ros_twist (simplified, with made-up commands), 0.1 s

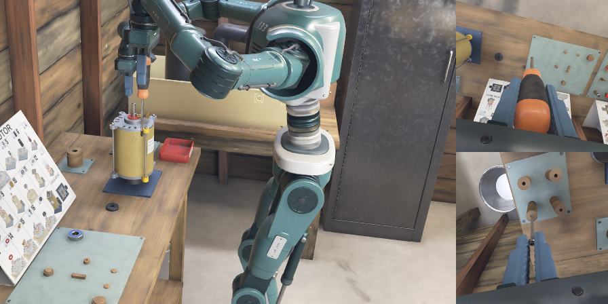R 568 -260 203, -1 -2 -100, 0 100 -2, 8. L 383 299 458, 1 0 -100, 1 100 0, 29. Base. Camera 67 1611 921, 7 -90 -43, -99 -11 7

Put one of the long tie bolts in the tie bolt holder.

right_twist: {linear: {x: 0.002, y: 0.004, z: -0.051}, angular: {x: 0.00, y: 0.00, z: 0.00}}
right_gripper: {position: 0.000}
left_twist: {linear: {x: 0.000, y: 0.000, z: 0.000}, angular: {x: 0.00, y: 0.00, z: 0.00}}
left_gripper: {position: 0.001}
cmd_vel: {linear: {x: 0.000, y: 0.000}, angular: {z: 0.00}}
